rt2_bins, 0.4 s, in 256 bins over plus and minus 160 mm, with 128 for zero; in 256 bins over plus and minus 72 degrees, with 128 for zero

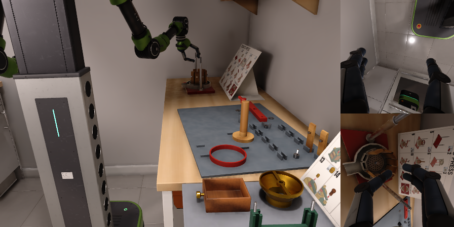R 562 -585 1084, 19 -63 -75, 7 -75 65, 22, tips 0 -20 145, 12 19 147, -12 19 147. L 191 220 915, 30 0 -95, -95 0 -30, 126, tips 0 75 145, 12 -74 147, -12 -74 147. Base. Camera -1072 -479 1339, 93 4 -36, 3 -100 -4

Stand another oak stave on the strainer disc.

0 115 128 143 149 118 71 210 128 128 128 128 128 128 128 128 128 128 128 128 128 128 128 0 128 128 128 128 128 128 128 128 128 128 128 128
